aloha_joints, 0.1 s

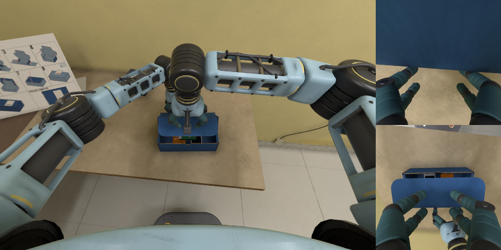R joints 87 20 -85 108 79 -95 -2, 416 -1 199, 18 0 -98, 1 100 0, 40, tips 19 -28 131, 19 28 131, -19 28 131, -19 -28 131. L joints 70 9 -77 54 75 -79 -48, 573 29 61, 1 -17 -98, 1 98 -17, 70, tips 19 43 131, 19 -43 131, -19 -43 131, -19 43 131. Torso joints 674. Base. Head 0 56. Camera 126 0 602, 56 0 -83, 0 -100 0
[1.215, 0.165, -1.339, 0.944, 1.312, -1.374, -0.841, 0.63, 0.019, 0.043, 0.131, 0.019, -0.043, 0.131, -0.019, -0.043, 0.131, -0.019, 0.043, 0.131, 1.523, 0.345, -1.483, 1.893, 1.371, -1.650, -0.034, 0.35, 0.019, -0.028, 0.131, 0.019, 0.028, 0.131, -0.019, 0.028, 0.131, -0.019, -0.028, 0.131, 0.674, 0.000, 0.000, 0.000, -0.002, 0.976]

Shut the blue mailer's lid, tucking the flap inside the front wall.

[1.215, 0.164, -1.339, 0.942, 1.312, -1.374, -0.842, 0.63, 0.019, 0.043, 0.131, 0.019, -0.044, 0.131, -0.019, -0.043, 0.131, -0.019, 0.043, 0.131, 1.500, 0.318, -1.468, 1.738, 1.444, -1.651, -0.166, 0.36, 0.019, -0.028, 0.131, 0.019, 0.028, 0.131, -0.019, 0.029, 0.131, -0.019, -0.029, 0.131, 0.674, 0.000, 0.000, 0.000, -0.003, 0.976]
